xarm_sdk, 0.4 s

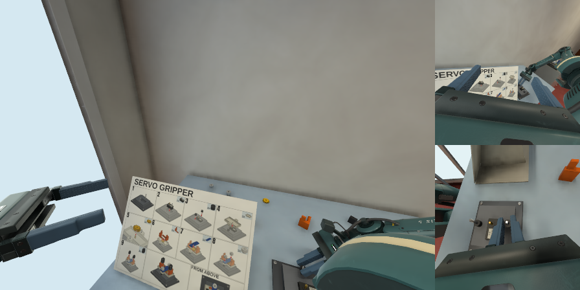R 213 -390 862, 36 61 -70, 86 -51 0, 14. L 400 49 1164, 9 -99 -7, -99 -9 12, 110. Base. Camera 111 -44 1359, 81 -44 -39, -48 -88 0
right.set_servo_cartesian([213.1, -390.3, 861.5, 179.9, -45.3, 59.7])
right.set_gripper_position(107)
left.set_servo_cartesian([399.8, 49.1, 1164.1, 120.3, -82.0, -25.2])
left.set_gripper_position(850)
base.move(0.0, 0.0, 0.0)

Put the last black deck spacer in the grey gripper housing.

right.set_servo_cartesian([213.1, -389.9, 846.6, 179.9, -45.0, 59.7])
right.set_gripper_position(0)
base.move(-0.1, -0.1, 0.0)
